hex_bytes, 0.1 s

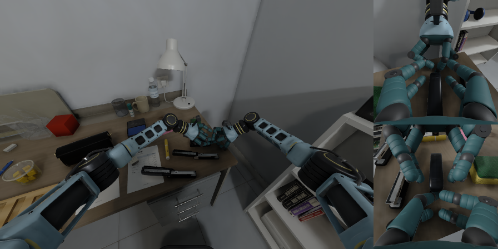R 136 522 438, -79 62 -5, -6 0 100, 0, tips 1 1 133, 19 13 105, -19 13 106, -19 -12 106. L 111 479 437, 87 49 6, 7 0 -100, 40, tips 19 28 131, 19 -28 131, -19 -28 131, -19 28 131. Base. Head 0 42. Camera 542, 0 67 74, 100 0 0

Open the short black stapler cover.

800800800800800800FFC7FE7F47FF8008008008008008008008008007FE805804800800800A44800800800800800800800800800800800800800800800800800
